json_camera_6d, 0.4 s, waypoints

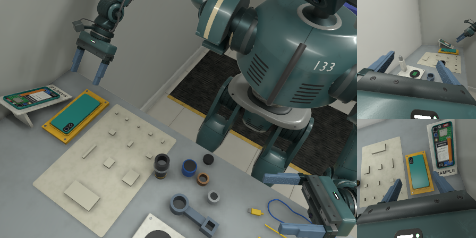R -291 -139 843, -44 86 24, -84 -49 24, 80. L 191 160 525, -100 -6 0, 3 -55 84, 110. Base. Camera 773, 11 -58 -81
{"right": {"position": [-0.291, -0.139, 0.843], "rotation": [-0.324, 0.095, -0.941, -0.837, -0.493, 0.238], "gripper": 0.080}, "left": {"position": [0.191, 0.160, 0.525], "rotation": [0.049, -0.836, -0.546, 0.028, -0.546, 0.837], "gripper": 0.110}, "base": [0.000, 0.000, 0.000]}

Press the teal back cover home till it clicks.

{"done": true}
